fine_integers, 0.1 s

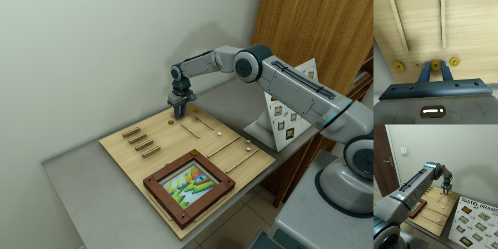R 749 -67 44, 1 0 -100, 13 99 1, 27. Base. Camera 140 612 731, 49 -60 -63, -75 -66 4
74896,-6746,4370,2039,31263,82,2663,0,0,0

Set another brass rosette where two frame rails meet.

74487,-6004,5455,2036,31275,79,63,14,0,1
